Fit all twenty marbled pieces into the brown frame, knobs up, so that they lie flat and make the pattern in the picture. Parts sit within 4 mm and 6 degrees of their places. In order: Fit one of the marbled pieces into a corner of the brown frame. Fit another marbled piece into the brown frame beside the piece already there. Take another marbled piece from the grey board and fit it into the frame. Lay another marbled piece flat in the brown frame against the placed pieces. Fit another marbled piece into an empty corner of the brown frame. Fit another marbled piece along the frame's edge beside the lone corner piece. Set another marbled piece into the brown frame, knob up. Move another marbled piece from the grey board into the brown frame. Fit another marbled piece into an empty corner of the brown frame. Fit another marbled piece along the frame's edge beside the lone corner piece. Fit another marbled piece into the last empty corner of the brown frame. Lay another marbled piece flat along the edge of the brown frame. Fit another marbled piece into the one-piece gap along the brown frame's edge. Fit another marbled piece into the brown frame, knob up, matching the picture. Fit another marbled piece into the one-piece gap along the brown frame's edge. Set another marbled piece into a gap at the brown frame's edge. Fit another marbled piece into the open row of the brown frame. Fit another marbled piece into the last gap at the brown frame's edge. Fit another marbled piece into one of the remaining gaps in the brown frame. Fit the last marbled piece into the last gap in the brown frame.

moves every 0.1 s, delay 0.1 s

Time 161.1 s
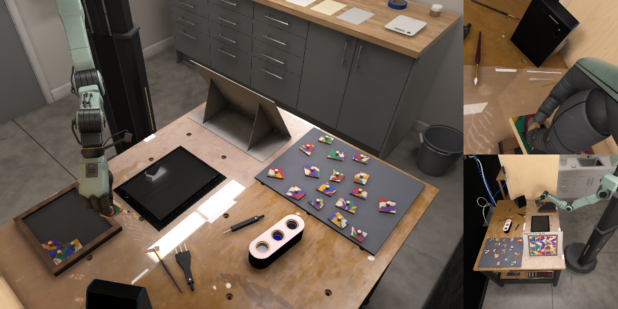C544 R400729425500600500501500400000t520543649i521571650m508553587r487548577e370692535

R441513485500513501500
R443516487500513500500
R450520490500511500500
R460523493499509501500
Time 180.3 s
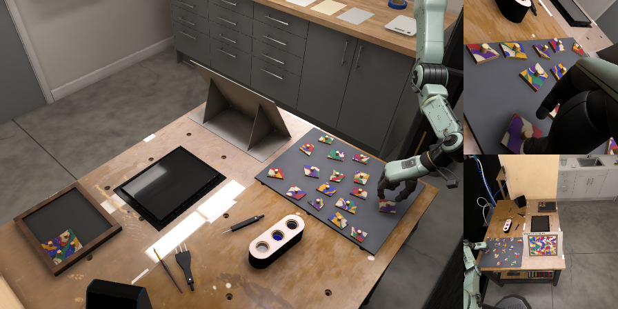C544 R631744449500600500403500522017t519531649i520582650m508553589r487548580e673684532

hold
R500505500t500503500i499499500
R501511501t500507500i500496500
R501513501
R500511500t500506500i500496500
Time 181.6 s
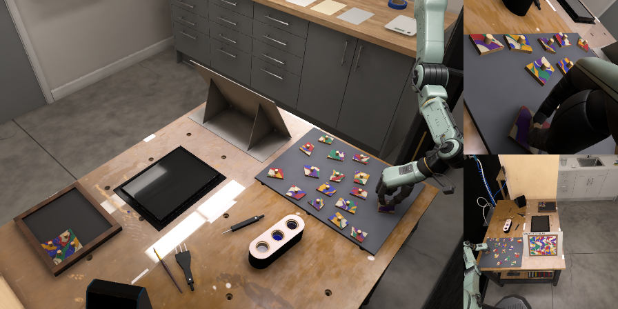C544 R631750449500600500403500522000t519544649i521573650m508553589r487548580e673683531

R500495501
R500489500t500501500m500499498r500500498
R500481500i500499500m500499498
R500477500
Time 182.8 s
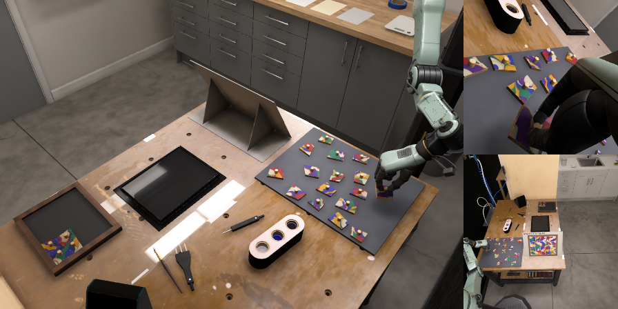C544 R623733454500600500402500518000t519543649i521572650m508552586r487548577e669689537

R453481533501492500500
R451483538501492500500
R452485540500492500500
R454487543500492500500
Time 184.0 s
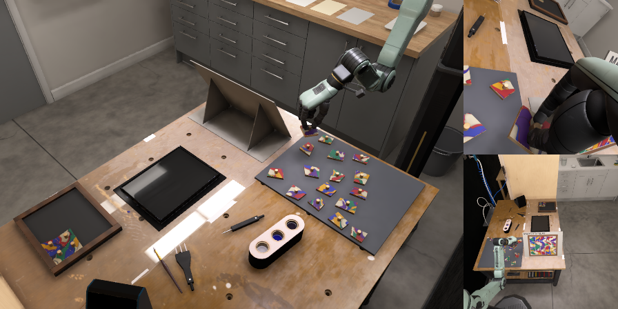C544 R567716516500600500403500478000t519543649i521572650m508552586r487548577e647709576

R475493556501491500500
R482495546501493500500
R489497533500495500500
R494499517
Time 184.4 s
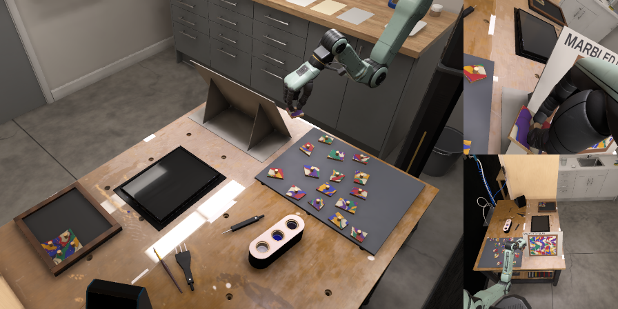C544 R559714537500600499406500466000t519543649i521572650m508552586r487548577e643711586

R498499504501500500500
hold
hold
hold
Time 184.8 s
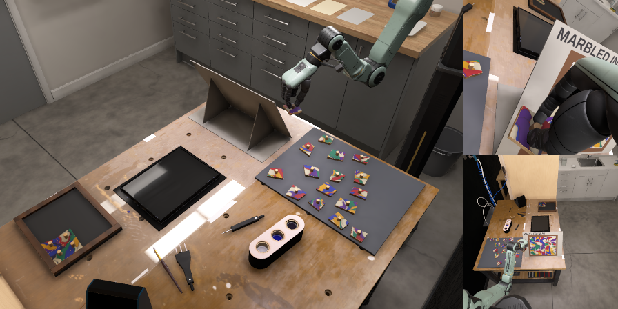C544 R558714538500600500406500466000t519543649i521572650m508552586r487548577e643710587

B504500498
B511500495
B519500491
R498501502 B526500487
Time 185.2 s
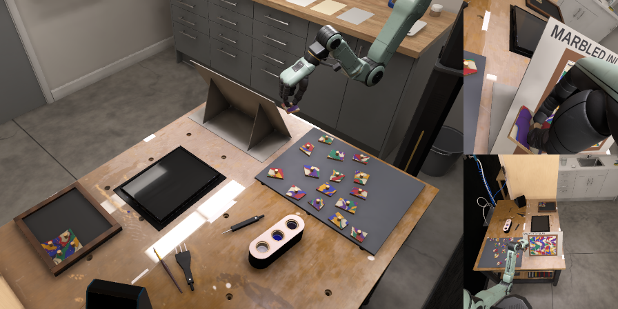C544 R554714542499600501405500468000t519543649i521572650m508552586r487548577e638710590

B533500484
B540499481
B545499478
B550499477
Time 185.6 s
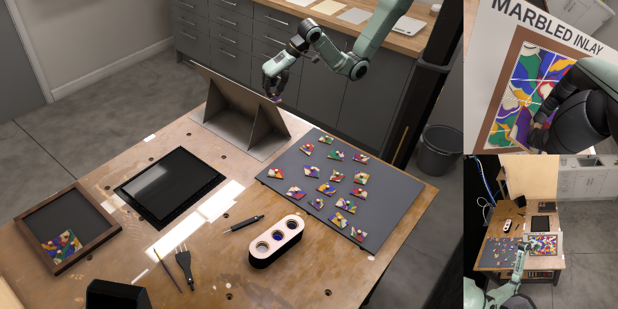C544 R536714560500600501404500474000t519543649i521572650m508552586r487548577e624710603

R499500501 B554499475
B557499472
B560498471
R500500501 B561498470
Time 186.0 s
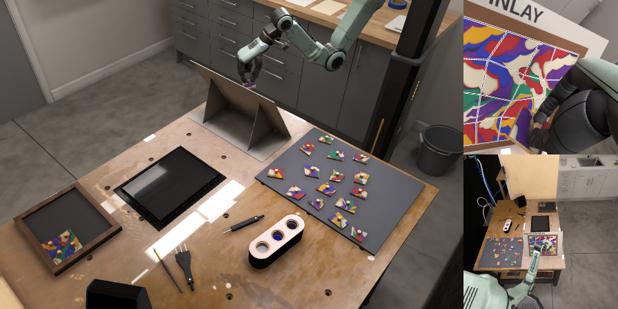C544 R512714588500600501402500482000t519543649i521572650m508552586r487548577e603710623

B561498472
B560498472
Rt501501500 B559499473
B556499474
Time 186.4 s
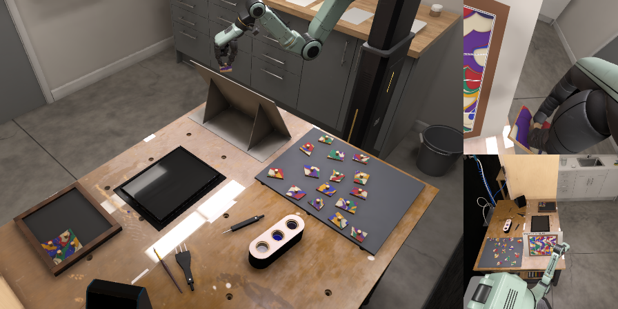C544 R489714620500600500400500491000t519543649i521572650m508552586r487548577e582710647

B552499474
Rt500502499 B547499476
B542499480
B536499483
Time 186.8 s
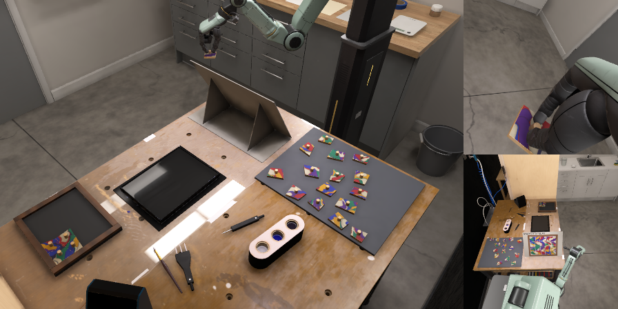C544 R472714648500600500400500498000t520544648i521572650m508552586r487548577e568710667

R501499498 B529499486
Rt500501500 B522499490
B515500494
B507500498
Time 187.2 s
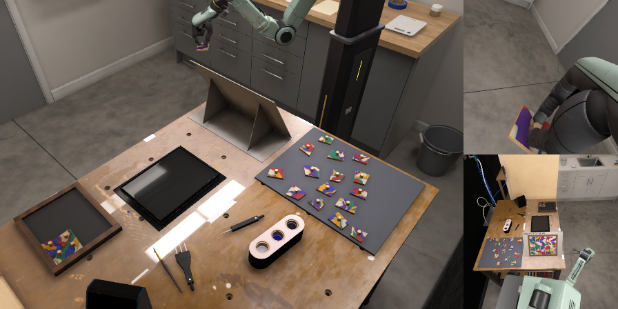C544 R465714661500600500400500502000t520543648i521572650m508552586r487548577e561710677

B502500500
B503500501
B506500504
B509500508
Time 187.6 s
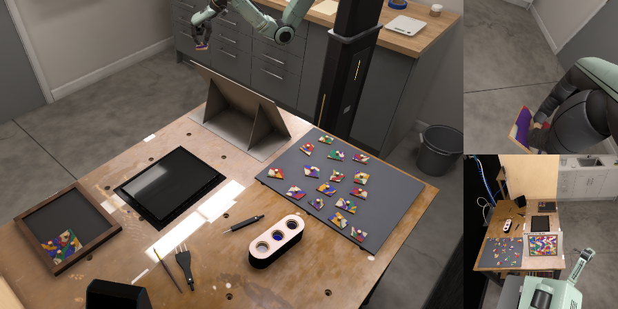C544 R465714661500600501400500501000t520543649i521572650m508552586r487548577e560710678

B512500511
B515500513
B517500516
B520500518
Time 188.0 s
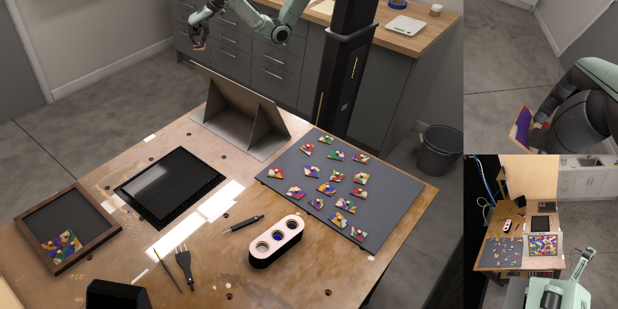C544 R461714660500600500400500497000t520543649i521572650m508552586r487548577e556710681

B523500521
B526500524
R500500500 B529500526
B531501528
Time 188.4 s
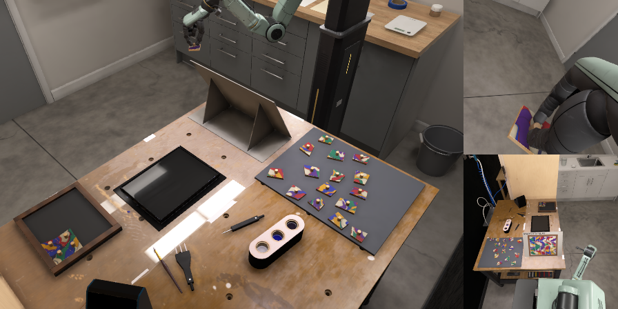C544 R454714658500600500400500491000t520543649i521572650m508552586r487548577e548710685

B534501531
B536501531
B539501533
B541501536
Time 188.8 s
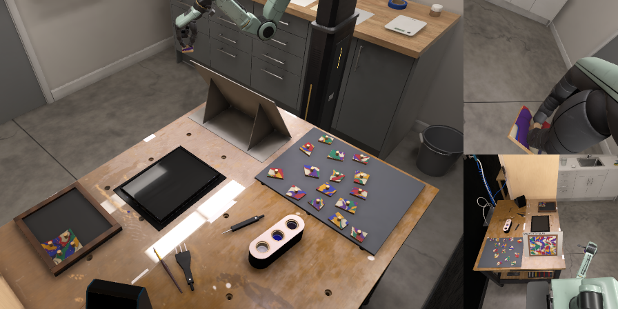C544 R446714654500600500402500481000t520543649i521572650m508552586r487548577e536710690

B543502538
B545502541
B548502541
B550502542
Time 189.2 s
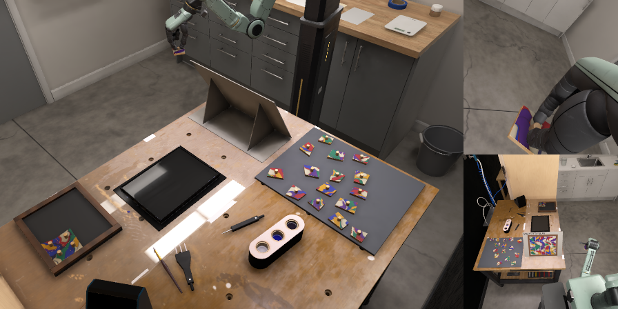C544 R436714648500600500405500469000t520543649i521572650m508552586r487548577e521710695

B551502544
B553502545
R500500499 B555503547
B557503549
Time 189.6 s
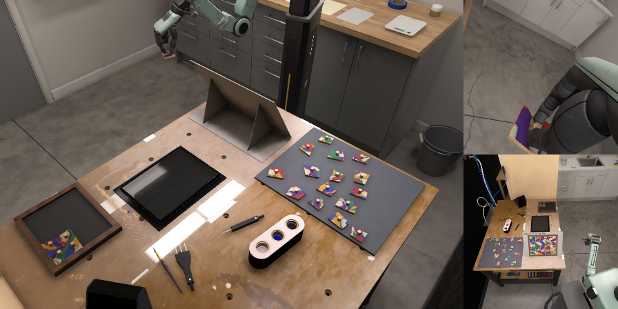C544 R425714639500600500411500455000t520543649i521572650m508552586r487548577e502710698

B558503548
B559503549
B561503551
Rt499501500 B562503552
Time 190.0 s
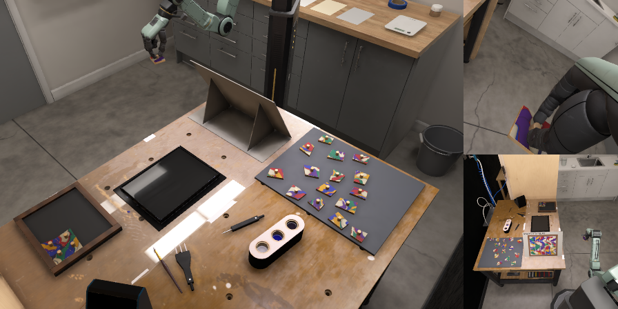C544 R414714628500600500419500442000t520543649i521572650m508552586r487548577e481710698

B563503554
B564504555
B564504555
Rt501502499 B565504554
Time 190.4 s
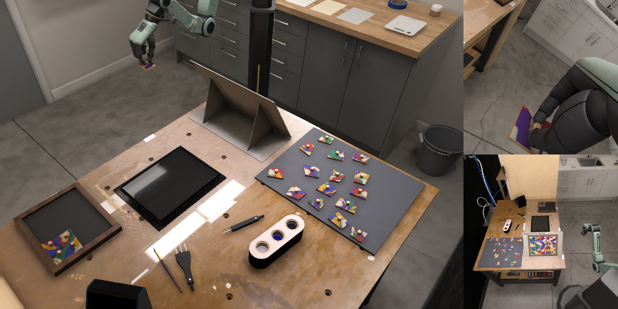C544 R405714614500600500430500429000t519543649i521572650m508552586r487548577e459710695

B566504554
B566504555
Ri500498500 B567504556
Rt500501500 B567504556
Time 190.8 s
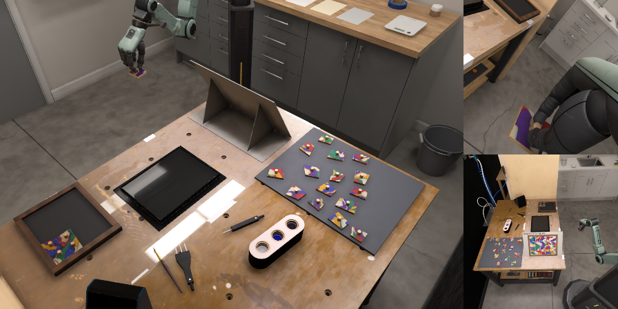C544 R398714598500600500444500417000t519544648i521572650m508552586r487548577e436710687

B567504556
B567504556
B566504556
Rt500502499 B566504555
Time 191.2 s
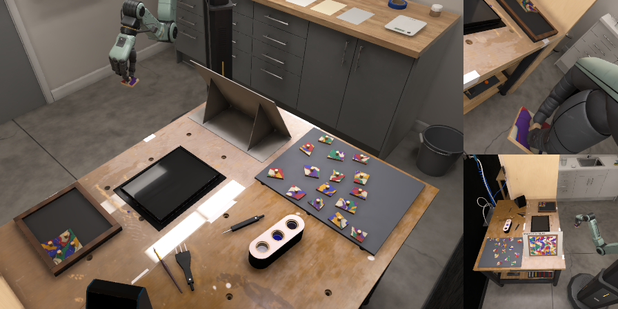C544 R393714581500600500460500408000t519543649i521572650m508552586r487548577e415710675

B566504554
B565504554
Rt500502500 B564504554
R501500500 B563504553
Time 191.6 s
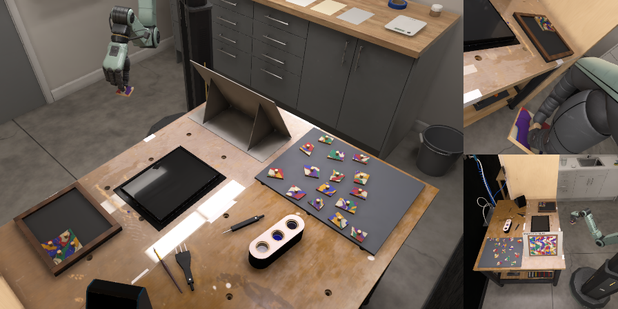C544 R392714564500600500476500403000t519543648i521572650m508552586r487548577e397710661

B562504552
B562503550
B561503549
B559503549
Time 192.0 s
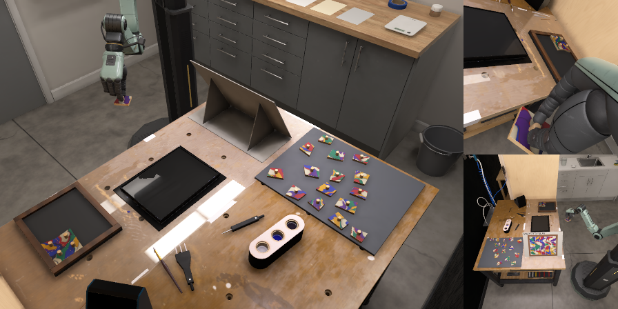C544 R394714547500600500493500400000t519544649i521572650m508552586r487548577e383710644

B557503547
B556503545
B555503545
B553502542
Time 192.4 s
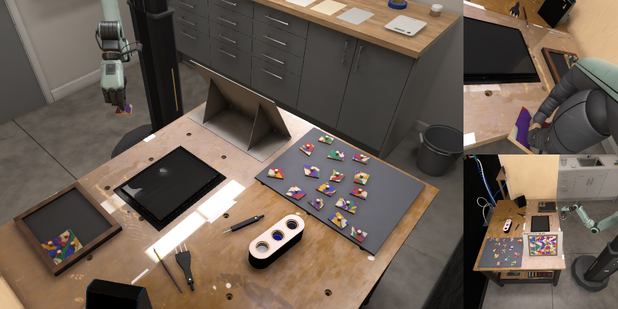C544 R399714533500600500509500400000t519544649i521572650m508552586r487548577e372710627

B551502540
R500500500 B549502540
B547502538
B545502536
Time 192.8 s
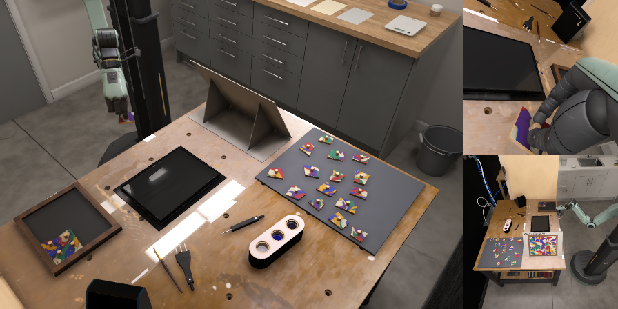C544 R404714521500600500522500402000t519544649i521572650m508552586r487548577e365710610

B543502534
B540501531
B538501529
B536501529
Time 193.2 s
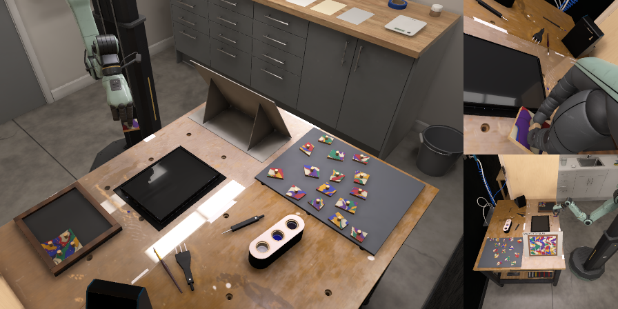C544 R409714511500600500533500405000t519544649i521572650m508552586r487548577e361710596

B533501527
R500500500 B531501524
B529501521
B526500519
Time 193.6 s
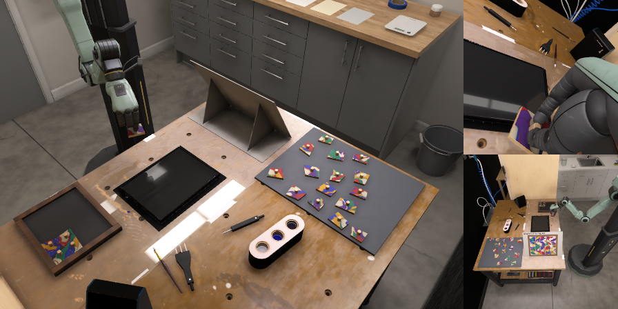C544 R415714505500600500541500409000t519544649i521572650m508552586r487548577e359710585

B523500517
R499499500 B520500516
B517500514
B515500513
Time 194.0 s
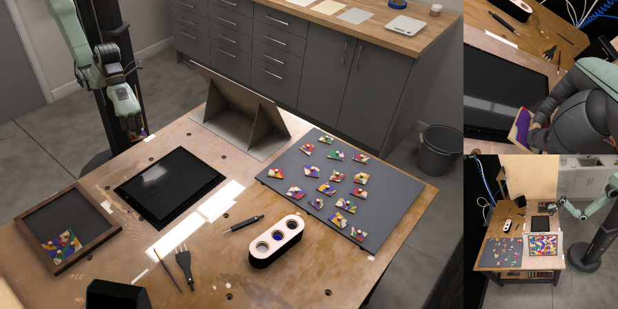C544 R417714500500600500545500411000t519544649i521572650m508552586r487548577e358710577

R500500501 B512500511
B509500509
B506500507
hold
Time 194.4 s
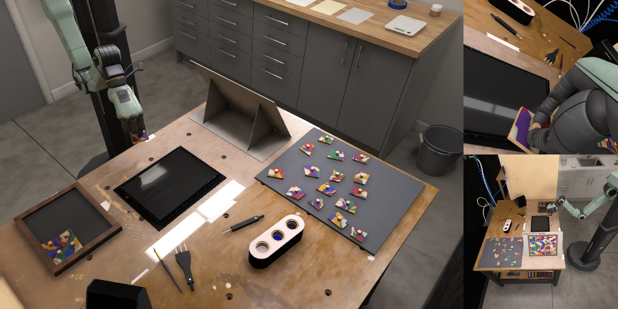C544 R418714498500600500547500412000t519544649i521572650m508552586r487548577e357710574

hold
hold
R493501490500499500500 B500500500
R484503477500497500500
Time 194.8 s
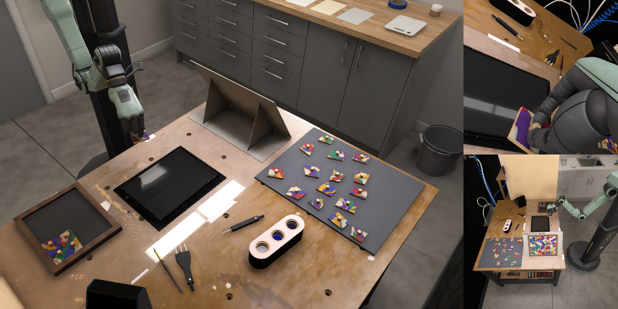C544 R418714497499600500548500412000t519544649i521572650m508552586r487548577e357710573

R474505464500495500500
R467506456500494500500
R462507455500494500500
R460508457500494499500
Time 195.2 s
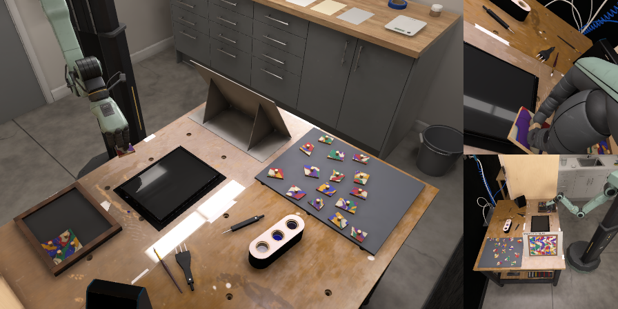C544 R404717479499600500555501417000t519544649i521572650m508552586r487548577e351708564

R458508459499495499500
R457508461499495500500
R455509462499494500500
R454510464499495500500
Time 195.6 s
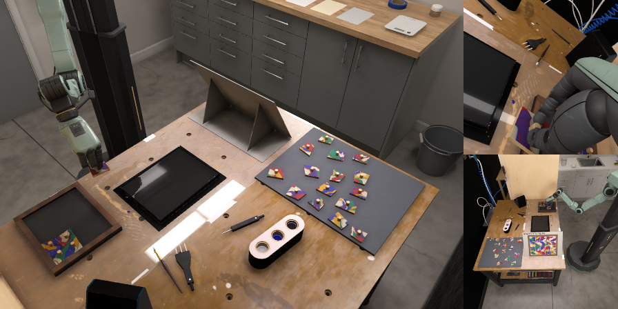C544 R384721461500600500563500422000t519544649i521572650m508552586r487548577e342704554

R452511467499495500500
R451511469500495500500
R450513471500495500500
R450515473499495500500
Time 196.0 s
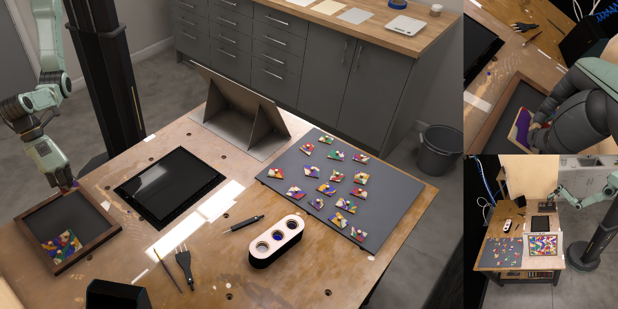C544 R362726446500600501569501428000t519544649i521572650m508552586r487548577e332698545

R450518476499495500500
R451520479499495500500
R459524484499496500500
R470528489
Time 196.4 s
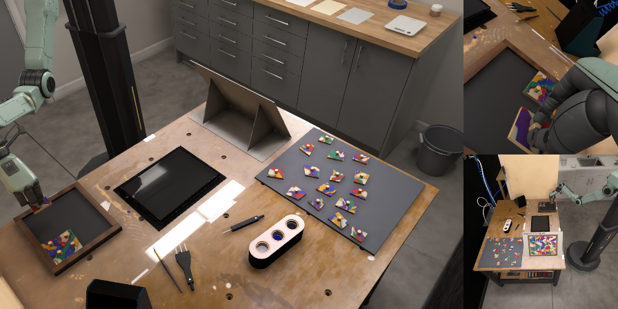C544 R341736437500600500575500433000t519544649i521572650m508552586r487548577e322692538

R484527494499499501500
R495522499
R501512501
hold
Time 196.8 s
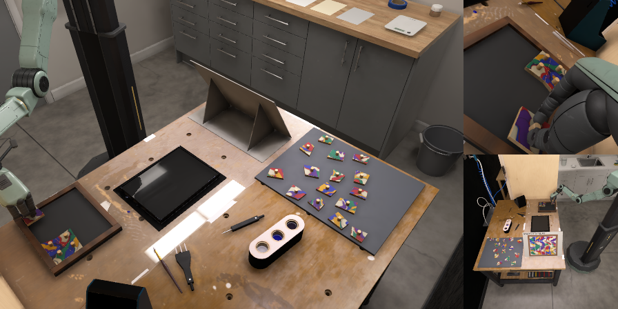C544 R337746435500600500575500434000t519544649i521572650m508552586r487548577e320691537

hold
hold
hold
hold
R500501500499498497500
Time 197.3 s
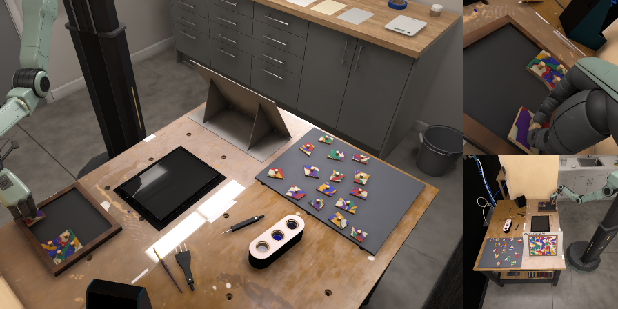C544 R337745435500600499575500434000t519544649i521572650m508552586r487548577e320691537

R499502500499497495500
R498505499499498497500
R499507499
R498507500
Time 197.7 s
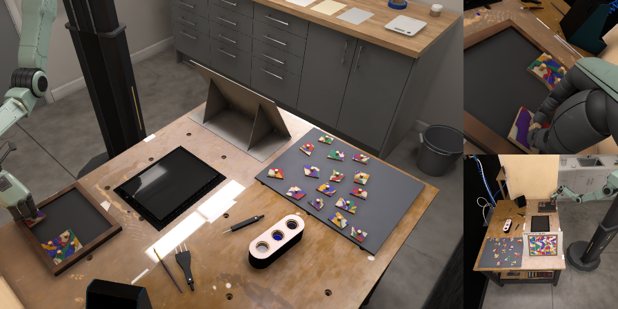C544 R337748435504600498577496436000t519544649i521572650m508552586r487548577e319691537

R497504500
R497502500
R499501500
hold
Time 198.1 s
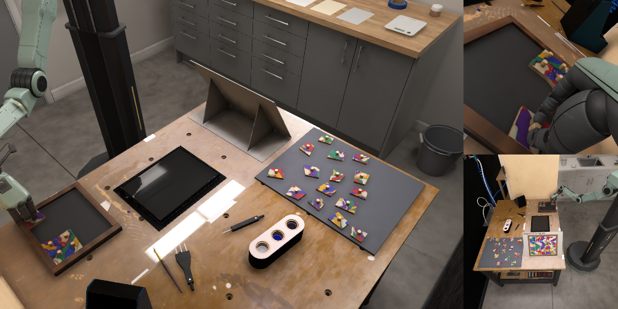C544 R336749435504600498577496436000t519544649i521572650m508552586r487548577e318691537

hold
hold
R500500500t500501500i500499500
R499501500t500501500i500501500
Rt500499500
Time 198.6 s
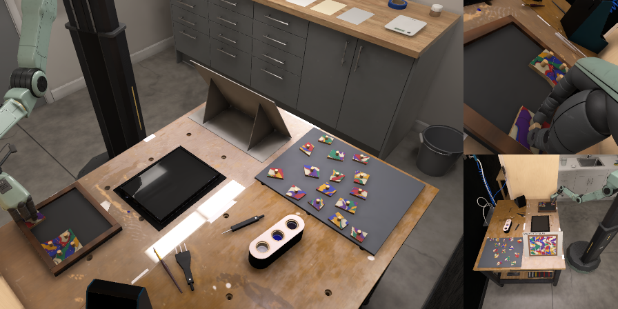C544 R336749435504600498577496436000t519544649i521572651m508552586r487548577e318691537

hold
Rt500498500i500501500
Rt500498500i500502500
Rt500493500i499505500
R500498500t500488500i499507500m500500502r500500501
R501491500t501485500i499507500m500500503r500500502
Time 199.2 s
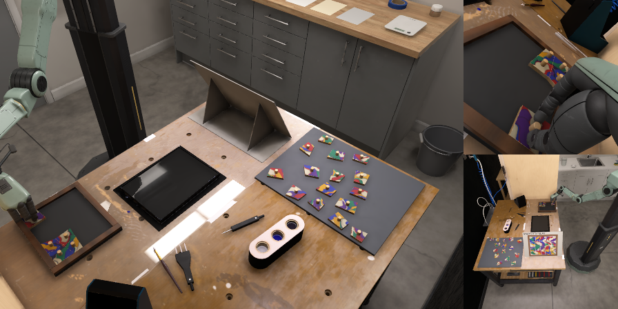C544 R336749435504600498577496436006t519539649i521576650m508552586r487548577e318691537

R502481501t500492500
R506473503t500498500r500500502
R513468505t500502500
R528470512501501500500m500500501
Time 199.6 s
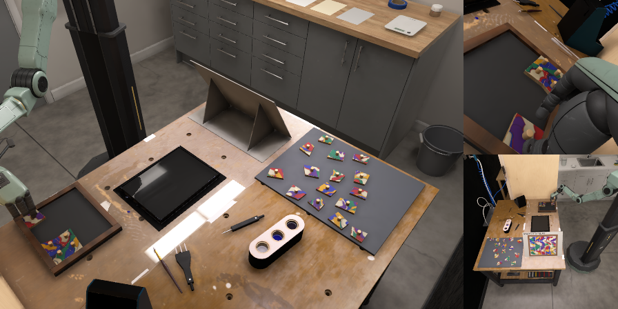C544 R338740436504600498577495436019t519529649i520582650m508552589r487548579e320692538

R543475520501502500500
R550479525501503501500
R551483527501503501500
R551486529501503500500
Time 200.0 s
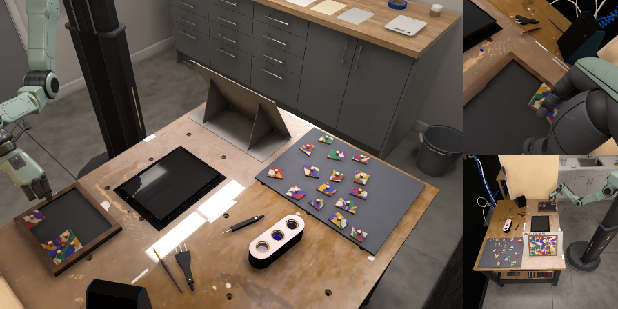C544 R357729445503600498575496433017t520530649i520582651m508552590r487548580e329699546

R549488532501503500500
R548489534501502500500
R547490536501502501500
R545490538501503501500
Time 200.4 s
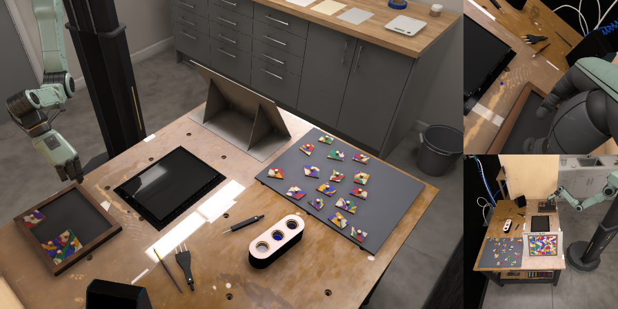C544 R379723459502600498572497430017t520531649i520582651m508552590r487548580e339705555

R543491540501503500500
R541492542501503500500
R540492544501503501500
R538492546501502501500
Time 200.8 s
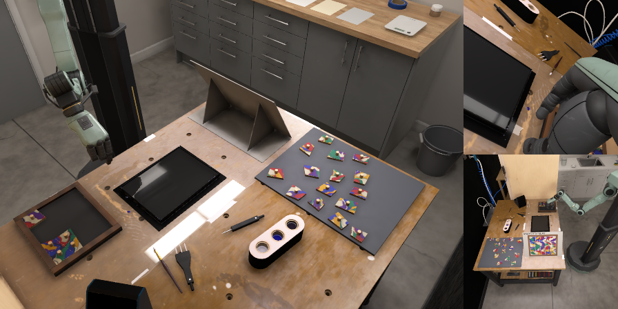C544 R398719478501600498568498426017t520531649i520582651m508552590r487548580e347710566

R535493545501502500500
R526495537501502500500
R517497527501502500500
R509499514
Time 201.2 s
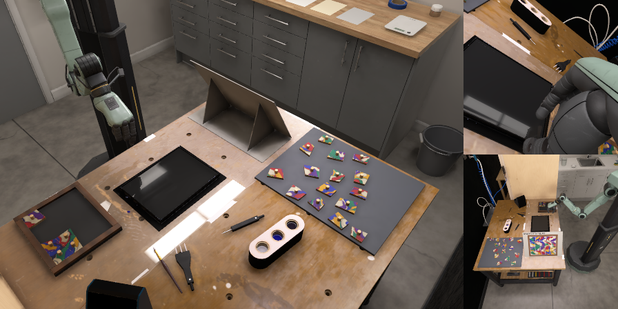C544 R412716496500600499565499424017t520531649i520582651m508552590r487548580e351712574

R503500504
hold
hold
hold
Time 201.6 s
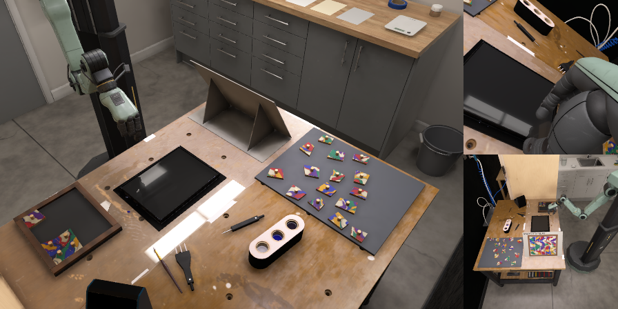C544 R413716498500600499564499423017t520531649i520582651m508552590r487548580e352712574

B497500498
B494500495
B492500492
R500499501 B489500490
